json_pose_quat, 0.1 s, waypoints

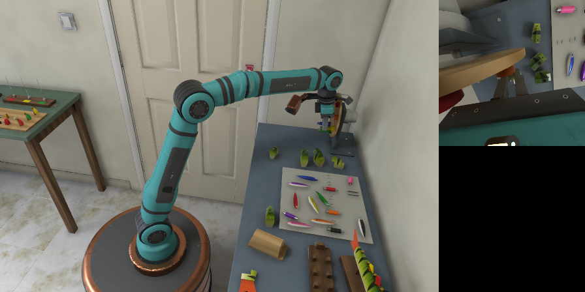R 722 427 148, 15 0 -99, 3 -100 0, 13. Base. Camera 518 -733 875, -18 77 -61, 97 22 0
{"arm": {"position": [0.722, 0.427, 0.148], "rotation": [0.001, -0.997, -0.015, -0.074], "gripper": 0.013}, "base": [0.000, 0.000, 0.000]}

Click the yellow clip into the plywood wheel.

{"arm": {"position": [0.722, 0.427, 0.149], "rotation": [0.000, -0.997, -0.017, -0.074], "gripper": 0.026}}
